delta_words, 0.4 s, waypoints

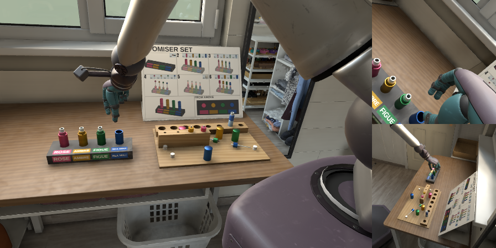R -195 350 687, -4 100 7, -47 -8 88, 30, tips 15 25 124, 24 70 125, 6 69 125, -10 41 61, -21 39 56. Camera 479, 3 47 88, 100 -7 0

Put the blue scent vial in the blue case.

R right 147 up 25 away 59 cw 13 open 1t500500500i500500500m500500500r500500504l500500503
